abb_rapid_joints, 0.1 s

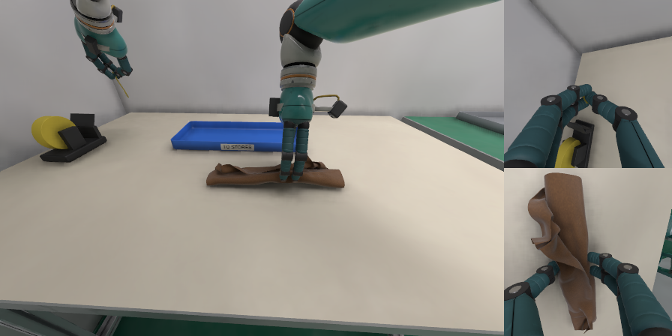R joints 98 1 -79 36 98 -95 -145, 459 89 34, -31 -11 -94, -89 -32 33, 40, tips 0 -50 145, 12 7 147, -12 9 148. L joints 105 96 -111 103 -131 71 -25, 501 610 182, 34 68 -65, 47 -72 -51, 0, tips 0 4 146, 12 -3 147, -12 -5 148. Torso joints 461. Base. Head 26 34. Camera 187 38 225, 74 36 -56, 43 -90 0
T_ROB_R: MoveAbsJ [98.2,0.8,-79.2,36.2,97.6,-95.2,-145.3], vmax, fine, tool0;
T_ROB_R: g_MoveTo 40.5;
T_ROB_R: Set_thumb [0.0,-49.8,145.1];
T_ROB_R: Set_index [11.5,6.5,147.4];
T_ROB_R: Set_middle [-11.5,9.0,147.5];
T_ROB_L: MoveAbsJ [105.4,96.3,-110.6,103.3,-131.2,71.2,-24.5], vmax, fine, tool0;
T_ROB_L: g_MoveTo 0.0;
T_ROB_L: Set_thumb [0.0,4.0,146.3];
T_ROB_L: Set_index [11.5,-2.6,147.1];
T_ROB_L: Set_middle [-11.5,-4.7,147.9];
Set_torso [460.5];
Set_base [0.0,0.0,0.0];
Set_head [25.7,34.4];

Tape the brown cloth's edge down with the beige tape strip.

T_ROB_R: MoveAbsJ [98.3,0.8,-79.2,36.4,97.6,-95.2,-145.2], vmax, fine, tool0;
T_ROB_R: g_MoveTo 25.8;
T_ROB_R: Set_thumb [0.0,-22.2,142.1];
T_ROB_R: Set_index [11.5,-12.2,137.7];
T_ROB_R: Set_middle [-11.5,-10.7,137.8];
T_ROB_L: MoveAbsJ [104.9,95.8,-110.1,103.5,-132.9,65.9,-30.4], vmax, fine, tool0;
T_ROB_L: Set_thumb [0.0,-5.1,142.1];
T_ROB_L: Set_index [11.5,3.0,144.4];
T_ROB_L: Set_middle [-11.5,3.5,144.0];
